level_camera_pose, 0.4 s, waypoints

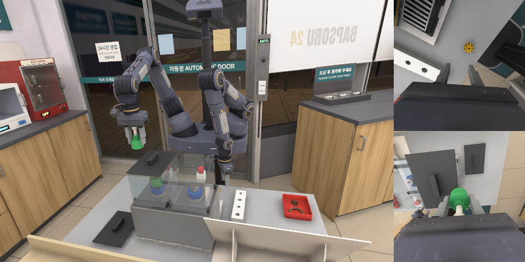R -264 341 792, 0 100 0, -97 0 26, 47. L 103 671 956, 1 100 -1, -18 1 98, 44. Base. Camera 1460, -3 37 93, 100 7 0
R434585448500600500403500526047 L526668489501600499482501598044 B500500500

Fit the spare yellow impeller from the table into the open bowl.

R434585448500600500403500526032 L515668493500600500498500600044
